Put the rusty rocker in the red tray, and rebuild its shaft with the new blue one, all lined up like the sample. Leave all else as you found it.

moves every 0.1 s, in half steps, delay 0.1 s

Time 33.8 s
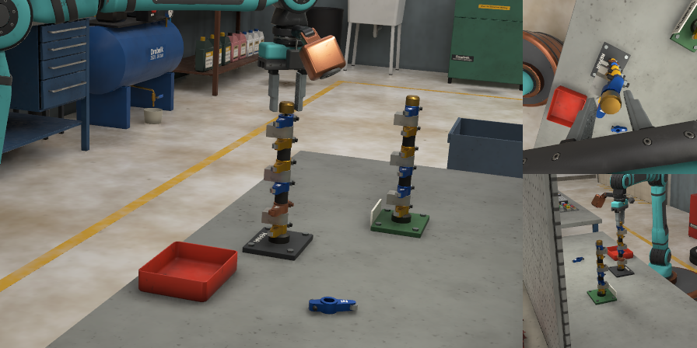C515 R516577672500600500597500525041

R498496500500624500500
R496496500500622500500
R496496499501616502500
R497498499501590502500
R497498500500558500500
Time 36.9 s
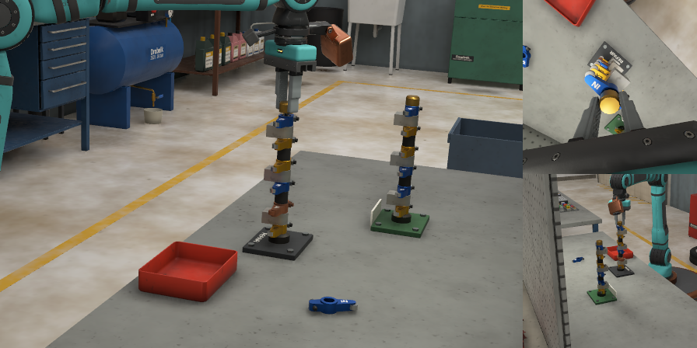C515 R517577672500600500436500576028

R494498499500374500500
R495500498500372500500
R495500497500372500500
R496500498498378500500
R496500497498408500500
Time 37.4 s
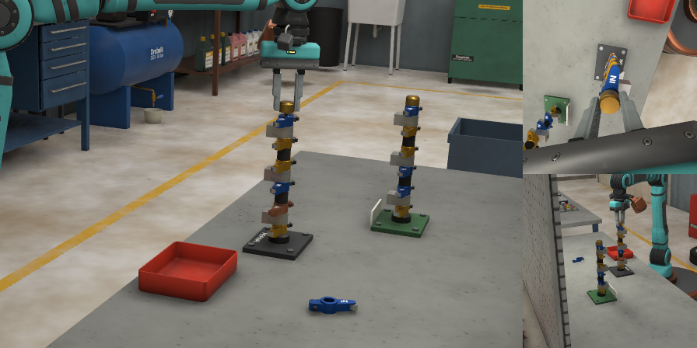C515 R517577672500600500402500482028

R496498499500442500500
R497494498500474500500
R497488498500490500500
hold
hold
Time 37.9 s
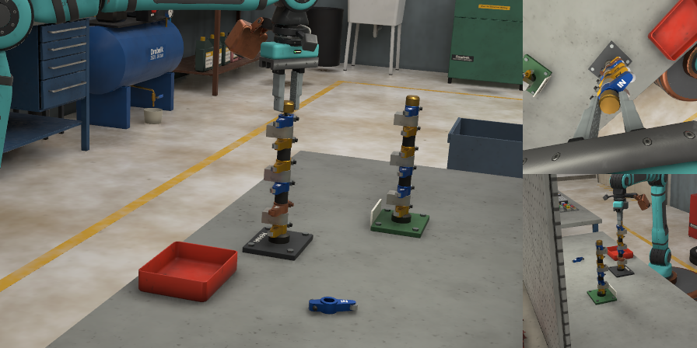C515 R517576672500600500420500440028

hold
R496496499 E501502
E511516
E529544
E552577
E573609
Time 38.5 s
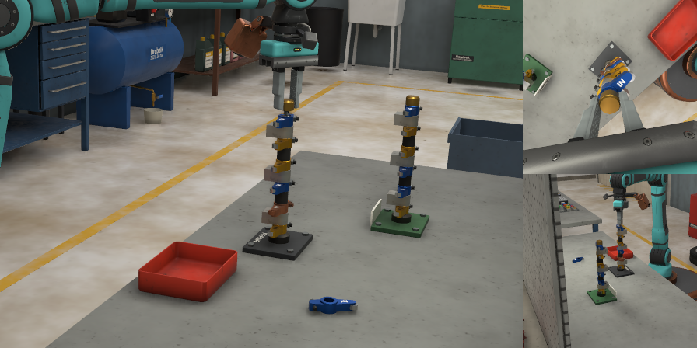C515 R517576672500600500420500440028

E587631
E594641
E591637
E580619
E560590
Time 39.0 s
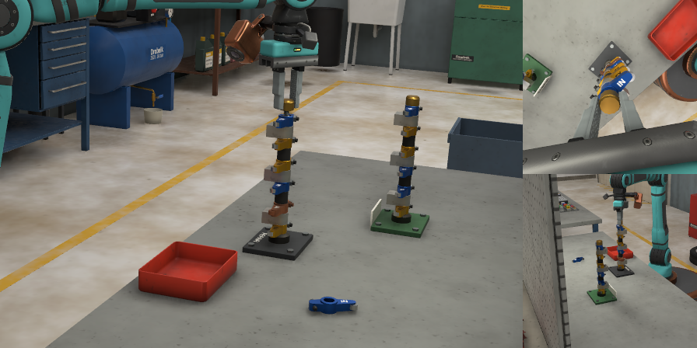C515 R517576672500600500420500440028

E536555
hold
hold
hold
hold
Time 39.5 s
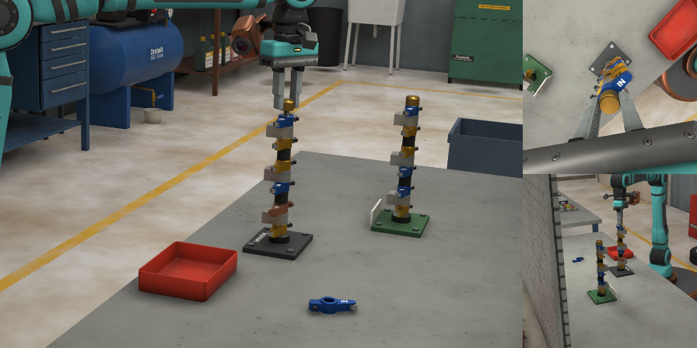C515 R517576672500600500420500440028

hold
hold
R497478498500502500500
R497462490500510500500
R497450473500538500500
R501454454500566500500
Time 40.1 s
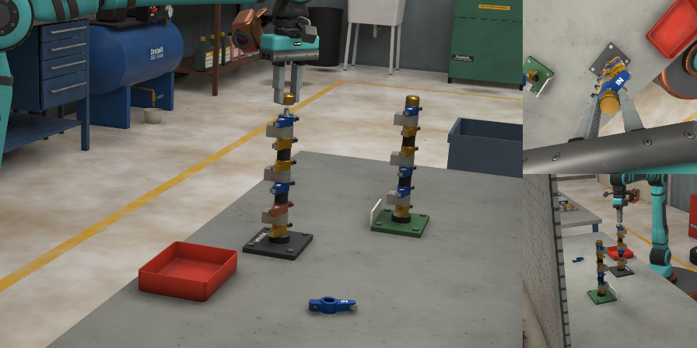C515 R516572671500600500417500444028

R502460440500586500500
R501466435500594500500
R501470432498598499500
R501472432498600500500
R501480432500600500500
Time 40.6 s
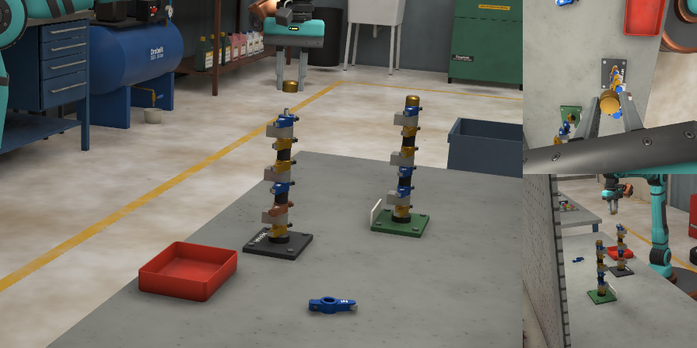C515 R517564657500600500401500513028

R502490432500598498500
R501514433499596498500
R502540436499592498500
R500574450500570500500
R498596469500546500500
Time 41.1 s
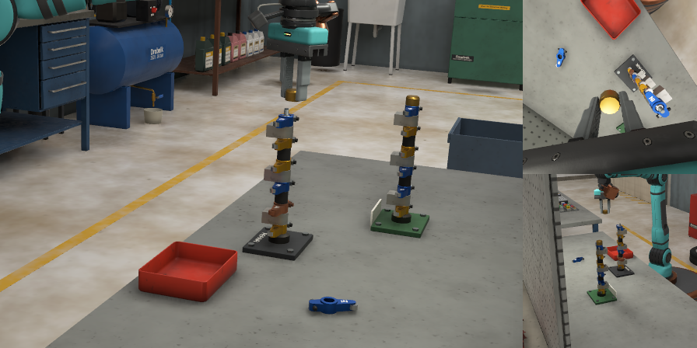C515 R519567641500600500439500579028

R497612483498526499500
R497616489498518499500
R497616489500514500500
R498616490501512498500
R497616492501510498500
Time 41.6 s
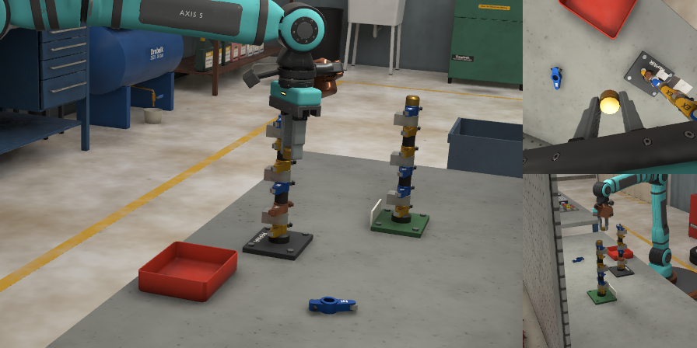C515 R519594637499600500456500590028

R497616492500512500500
R498616490500512500500
R498616490500512500500
R497614490501512498500
R497614492501510498500
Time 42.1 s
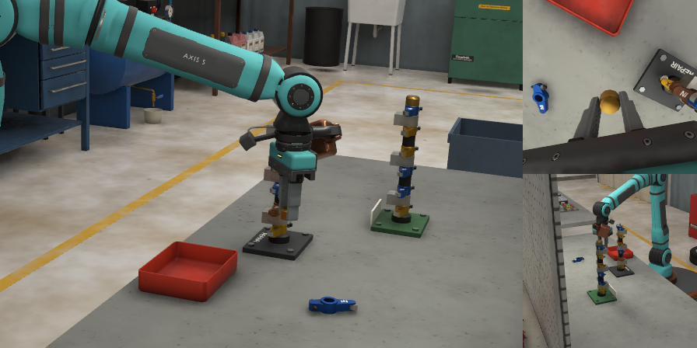C515 R519623635500600500465500594028

R498606495500508500500
R497592497
R498568499
R498546499
R498522499
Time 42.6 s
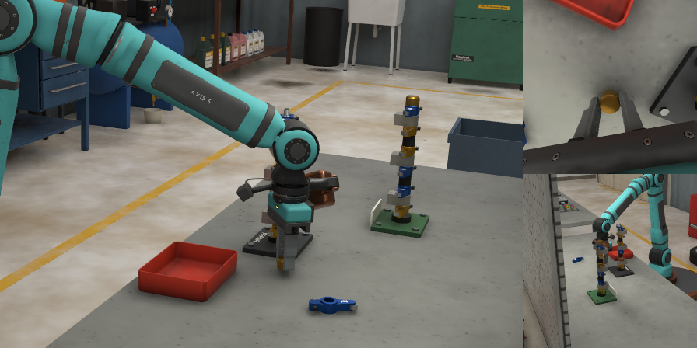C515 R519645634499600500469500595028

hold
hold
R498498499500500500521
hold
hold
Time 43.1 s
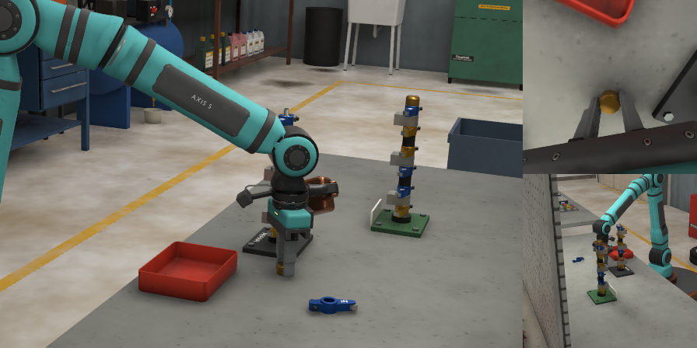C515 R519647634500600500469500595039

hold
R496494499
R496478499
R497458501
R497428501501502498500
R497404503501502496540
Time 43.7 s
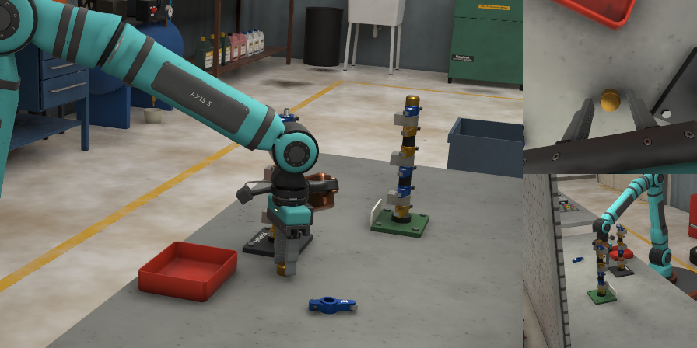C515 R519644634500600500469500595049

R496388505501502496540
R497380509501504496540
R497378509502504494522
R495378509502504494500
R493378508500504494500
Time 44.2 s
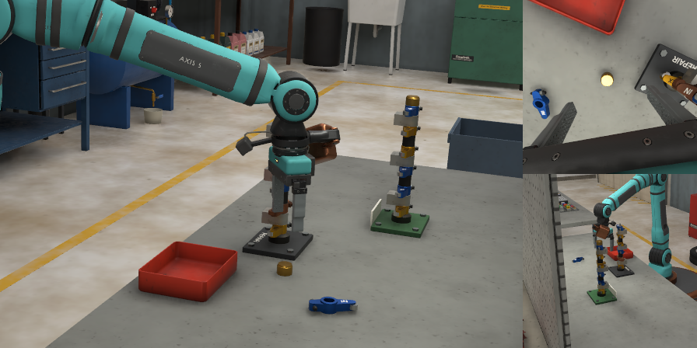C515 R519619636503600501471500596105

R494380511500506494500
R496380511502506494500
R496378511502504494500
R495378513503504493500
R492382519502508490500
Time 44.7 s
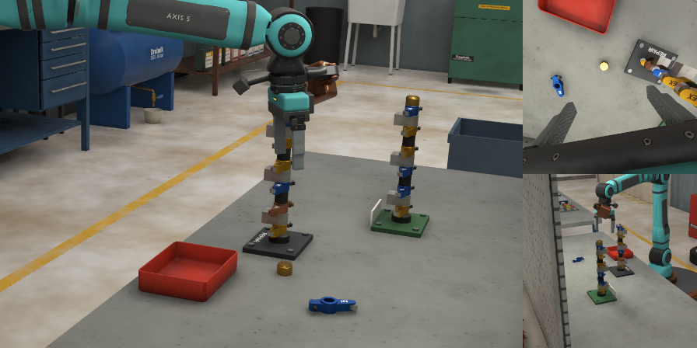C515 R518591638508600502475500597105

R487392536505516478500
R482408555505526465500
R474440576506534452500
R473474588504540443500
R471502590500542439500
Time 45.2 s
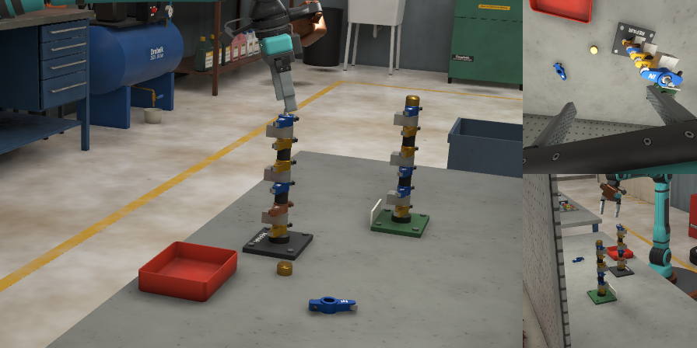C515 R515568648529596502491501600105

R470518588497542440500
R474528585493540441500
R483534579491538444500
R507540552492526460500
R531546519495514477500
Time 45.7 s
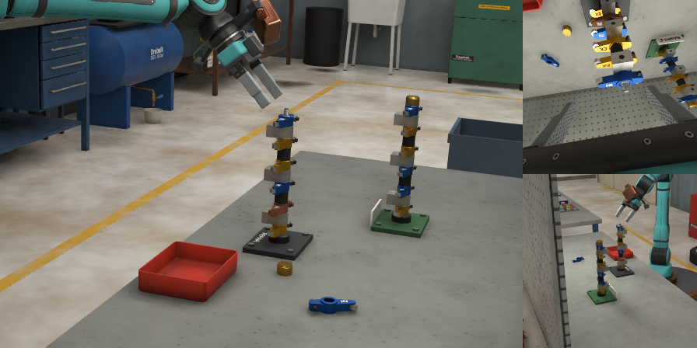C515 R510572668567572482525501597105

R541542494499506492500
R535532488
R518514491
R505504496
hold
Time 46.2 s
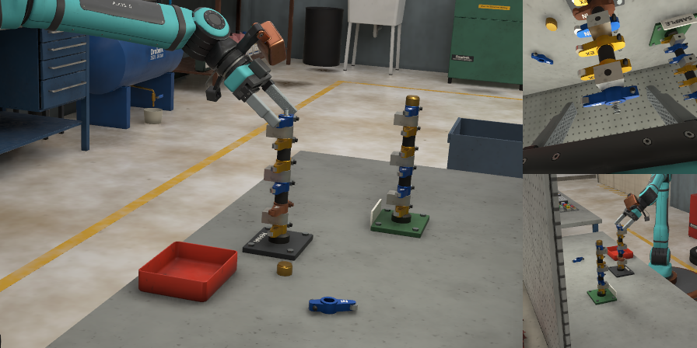C515 R517581670572565476532500595105

hold
hold
R498498499501500498460
R498498499501500498460
R497496498500500500460
R496496499498500499460
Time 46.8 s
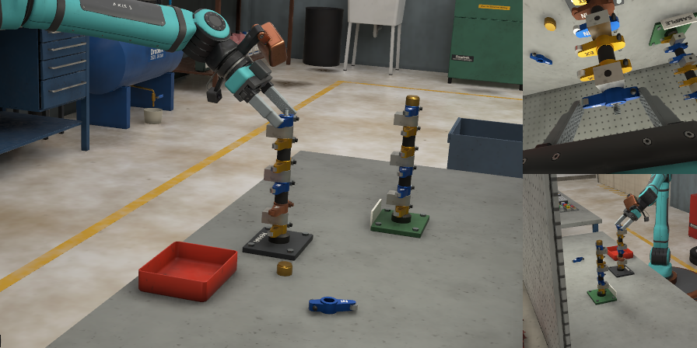C515 R517581670573564476532500595082

R496496499498500499490
R496496499500500500490
R497488501500500500490
R497470501
R497446501
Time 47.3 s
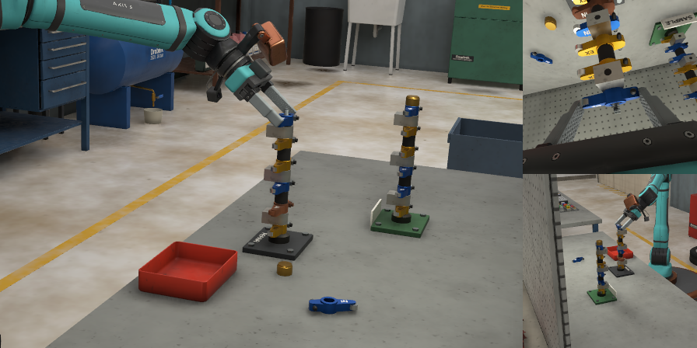C515 R517580670573564476532500595082

R498418503
R504420522
R519460557
R532510588
R536542603
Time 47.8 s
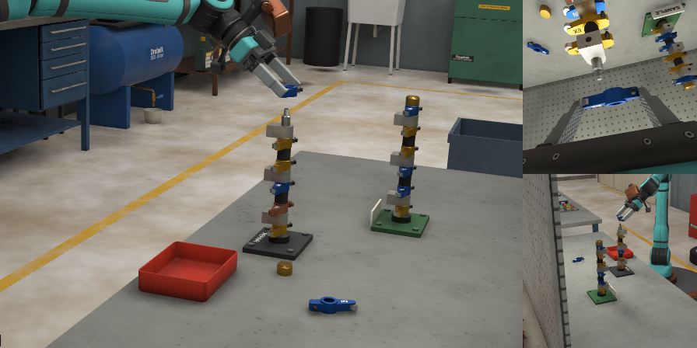C515 R519568676573564476532500595082

R535552604
R535552601
R535552601
R535554601
R534552603
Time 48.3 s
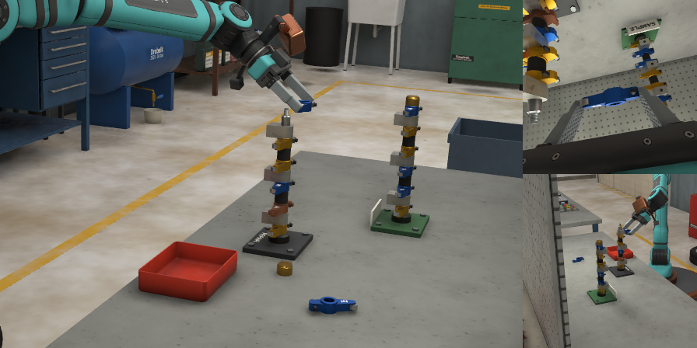C515 R529580700573564475532500595082

R535554601
R535552601
R536552600
R535552601
R535552601
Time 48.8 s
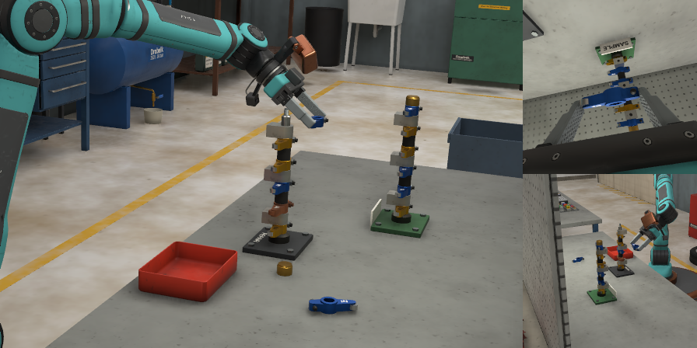C515 R538593725573564475532500595082

R535552601
R535552601
R535552601
R535554601
R535552601
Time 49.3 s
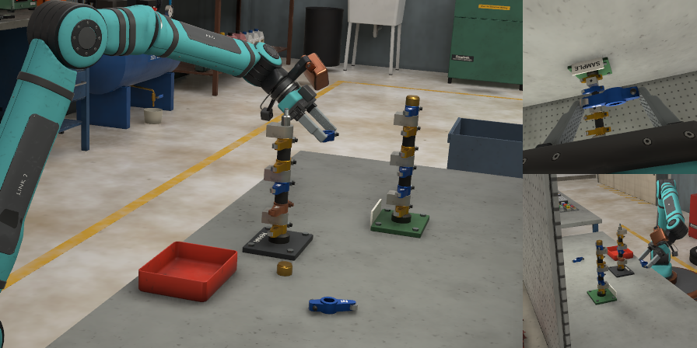C515 R546606749573564475532500595082

R536552600
R535552601
R534552603
R535552601
R536552600
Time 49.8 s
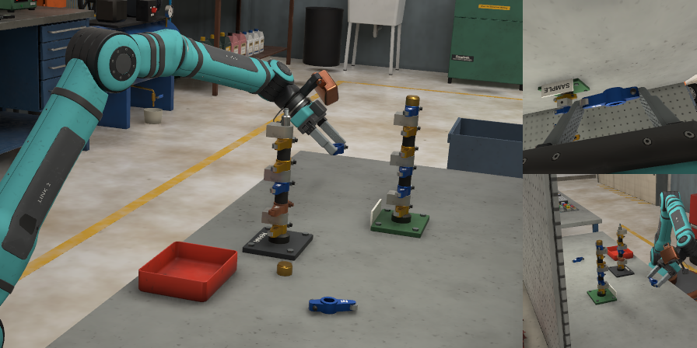C515 R555620773573564475532501595082

R536554600
R535556598
R529564585
R521572562
R512570535
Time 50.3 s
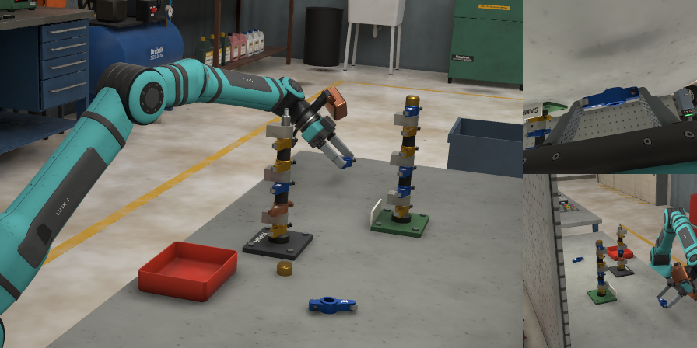C515 R564634795572564475532501595082

R504554515
R499534504
R496516499
hold
hold
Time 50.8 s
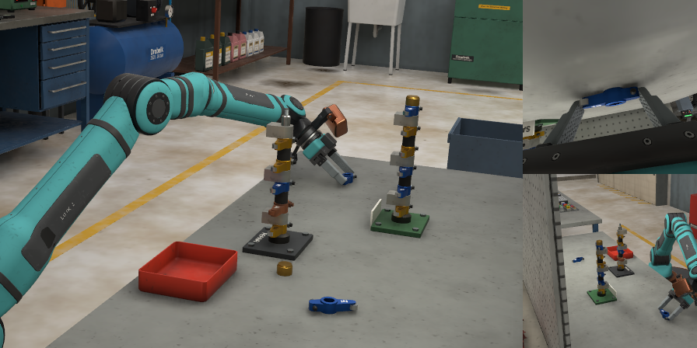C515 R565645798573564476531500595082

hold
R497498501500500500520
hold
hold
hold
R496486499
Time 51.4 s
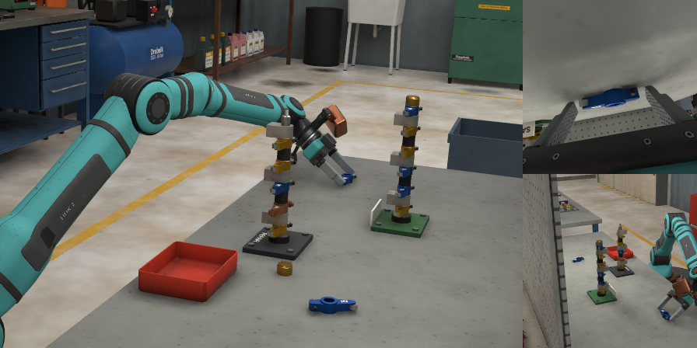C515 R565645798573564476531500595102

R489470502
R483444503
R479414505
R482388505500500500460
R488374504500500500460
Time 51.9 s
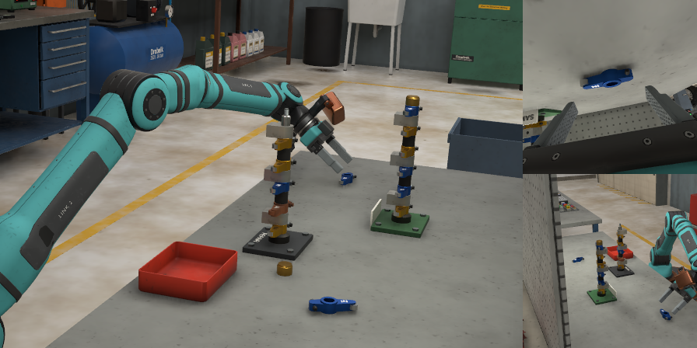C515 R562634799573564476531500595102

R494370501500500500460
R497372501
R498370499
R497370498
R496370495
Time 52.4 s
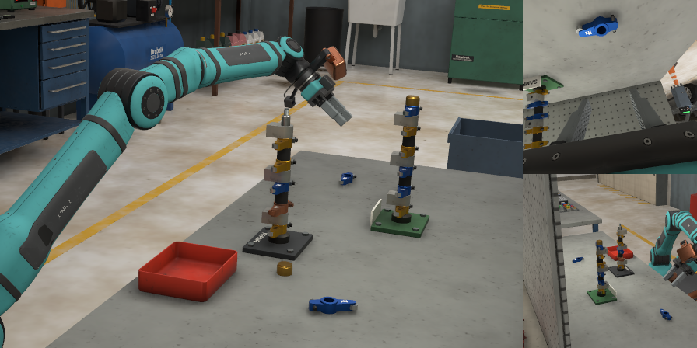C515 R561604799572565476531500595058

R492372487
R485378468
R477392445
R467412421
R458442406
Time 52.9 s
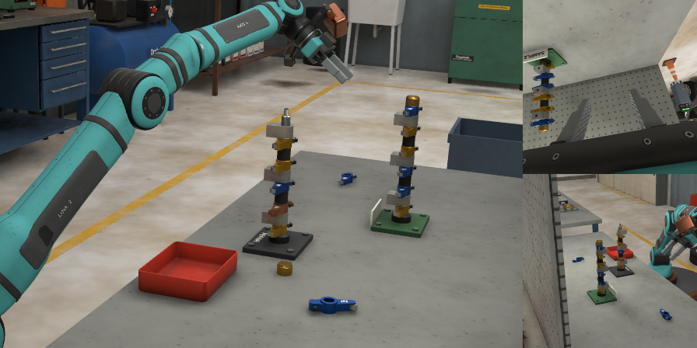C515 R559577793573564476531500595058

R455466396
R452486389
R450494385
R450496383
R448496382
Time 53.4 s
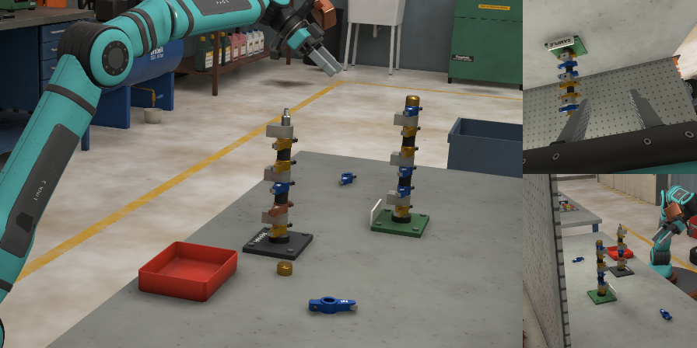C515 R549571767573564476531500595058

R450498383
R450498383
R450496383
R449496381
R448496381
